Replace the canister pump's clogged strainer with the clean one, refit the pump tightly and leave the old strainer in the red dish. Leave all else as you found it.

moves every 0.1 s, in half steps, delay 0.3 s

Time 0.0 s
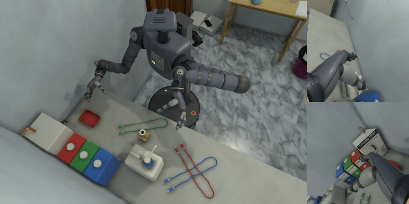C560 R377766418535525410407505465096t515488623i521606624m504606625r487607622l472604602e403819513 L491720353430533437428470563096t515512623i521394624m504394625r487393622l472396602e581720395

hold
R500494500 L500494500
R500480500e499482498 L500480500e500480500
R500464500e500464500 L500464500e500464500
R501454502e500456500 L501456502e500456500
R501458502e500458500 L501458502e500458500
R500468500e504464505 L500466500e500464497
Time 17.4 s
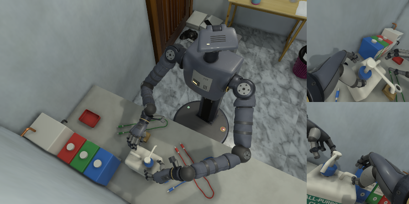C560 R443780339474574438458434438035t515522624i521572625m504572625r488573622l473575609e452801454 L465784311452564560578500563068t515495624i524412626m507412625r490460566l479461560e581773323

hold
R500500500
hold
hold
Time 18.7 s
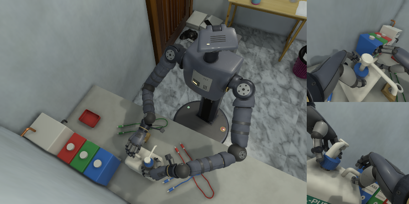C560 R438791331466573441464432437035t515522624i521572625m504572625r488573622l473575609e455802450 L459793318453564561579500561068t515495624i524412626m507412625r490460566l479461560e577778326

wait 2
Rt500504500i500496500m500495500r500495500l500496500 Lt500492500i500508500m500508500
Lt500488500i500511500m500512500
Ri500496500m500495500r500495500l500495500 Lt500488500i500511500m500512500
Rt500503500i500496500m500495500r500495500l500495500 Lt500495500i500501500m500502500l500500499
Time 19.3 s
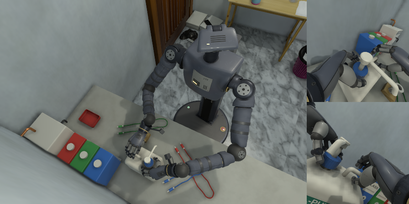C560 R438792331466573441464432437035t515522624i521572625m504572625r488573622l473575609e455802450 L459794318453564561579500561067t515495624i524412626m507412625r490460566l479461560e577778326

Ri500496500m500495500r500495500l500495500 Lt502477496i499507499m499507497r500499498l500499498
Rt500502500i500496500m500495500r500495500l500495500 Lt504456486i498518496m499518493r500500497l501500497
Rt499503500i500495500m500495500r500495500l500495500 Lt506445477i498526493m499525490r500500497l501500497
Ri500496500m500495500r500495500l500495500 Lt506447477m499524491r500500497l501500497
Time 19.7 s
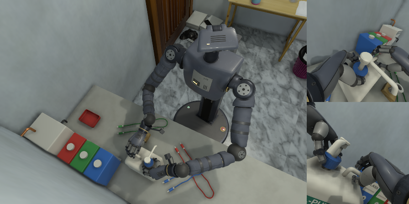C560 R438792331466573441464432437025t516526624i521567625m504565625r488566622l473568609e455802450 L459794318453564561579500561051t515487625i524421626m507422626r490460566l479461559e577778326

Rt500503500i500495500m500495500r500495500l500495500 Lt506445475i498529492m499528490r500500497
Rt500503500i500495500l500496500 Lt505450479i498526493m499526491r500500497l500500498
Rt500504500m500500499 Lt504457485i498522495m500521494r500500497l500500498
Rt501509497i500496498m500497498r500496500l500495500 Lt503464490i498517497m500517496l500500498
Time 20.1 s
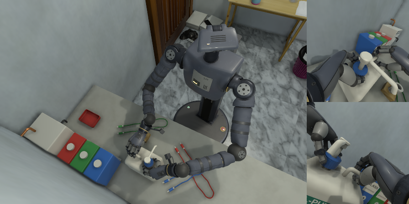C560 R438792331466573441464432437016t515529624i521561625m504559625r488559622l472562609e455802450 L459794318453564561579500561046t515484624i524423625m506423624r490460562l479461556e577778326

Rt503530488i499486494m500491496r500495498l500496500 Lt502472493i498513497m500513497r500499497l500499498
Rt507546473i499476487m501485493r501492497 L497498500t501481497i499509499m500509499l500499498
Rt508549469i499474486m501484492r501490496 L497498500500498500500t500487498i499505499m500506499r500499498l500499498
Ri499473486m501483492r501491496l500499500 L498500501500494500500t500489499i500504500m500504500r500499498
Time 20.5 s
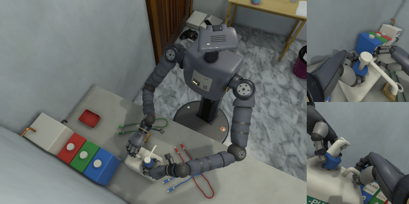C560 R438792331466573441464432437012t515531624i521558625m504558625r487557622l472557609e455802450 L459794318453564561579500561046t515485625i524423625m506423625r490460559l479461553e577778326

Rt508548469 L501500502500486500500t500487498m500505499l500499499
Rt508547470 L501500502500480500500t501479496i499508499m500509498r499498500l500499500
Rt507544475i499477489m503485493 L503500503500476500500t503466492i498515497m500515496l500500501
Rt505538480i499480491m503487494r502493497 L503500503500470500500t505453484i498522495m499522493
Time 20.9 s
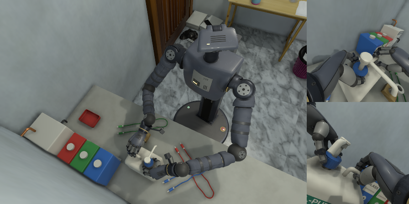C560 R438792331466573441464432437009t515533623i520557624m502557625r487557622l472555609e455802450 L459794318451564559577500564048t515487625i524423625m506423625r490459556l478459551e577778326

Rt504533485i499483493m503489495r502494498 L501500504500468500500i498522494m499522492l501500500
Rt503529488i499485494m501490496 L501500504500468500500
Rt502526490i499487495m501491496r500495498 L501500504500466500500t504458487i498519496m499520494r500500499
Rt502524491i500488495 L500500506500466500500t504464490i499516496m499516495l500499499
